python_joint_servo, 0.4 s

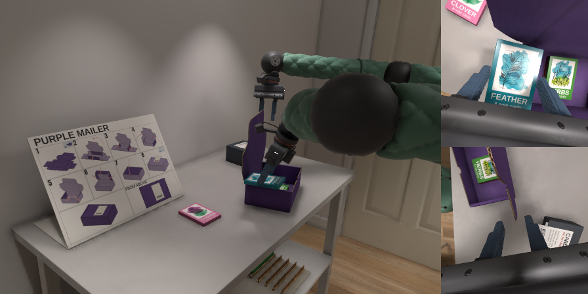R joints 94 29 -89 68 106 -88 -64, 967 -139 1059, -9 25 -96, 97 23 -3, 34. L joints 99 39 -107 106 -109 71 -100, 830 136 941, 37 4 -93, 12 -99 0, 77. Torso joints 650. Base. Camera 430 1051 1347, 50 -81 -31, -84 -54 4
right.servo_j([1.639, 0.510, -1.552, 1.183, 1.856, -1.543, -1.115])
right.gripper.move(0.034)
left.servo_j([1.725, 0.681, -1.876, 1.858, -1.908, 1.241, -1.752])
left.gripper.move(0.077)
torso.move(0.650)
base.move(0.000, 0.000, 0.000)

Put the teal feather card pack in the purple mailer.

right.servo_j([1.639, 0.512, -1.552, 1.187, 1.855, -1.541, -1.114])
left.servo_j([1.698, 0.467, -1.855, 1.722, -1.899, 1.288, -1.607])
left.gripper.move(0.075)
torso.move(0.651)
